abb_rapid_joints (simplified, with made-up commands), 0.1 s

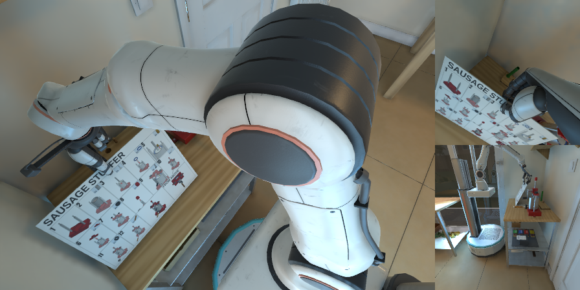R joints -15 17 104 -18 43 4, 620 155 1022, -25 -2 -97, 97 7 -25, 0, tips 22 55 176, 33 76 177, 9 75 178, -14 61 80, -31 60 72. Torso joints 571. Base. Camera 162 152 1614, 36 -37 -86, -77 -63 -5
MoveAbsJ [-14.6,17.0,104.2,-18.0,42.7,4.2], v10, fine, tool0;
g_MoveTo 0.0;
Set_thumb [21.7,55.4,176.0];
Set_index [33.4,76.2,177.1];
Set_middle [9.3,74.7,178.1];
Set_ring [-14.3,61.0,79.6];
Set_little [-31.2,59.8,72.2];
Set_torso [571.2];
Set_base [0.0,0.0,0.0];

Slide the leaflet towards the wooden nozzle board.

MoveAbsJ [-14.1,20.6,99.1,-18.0,43.9,3.1], v300, fine, tool0;
g_MoveTo 0.1;
Set_thumb [22.5,64.9,172.7];
Set_index [32.8,73.1,175.9];
Set_middle [8.2,68.4,175.0];
Set_ring [-14.3,61.8,79.1];
Set_little [-30.7,59.7,72.1];
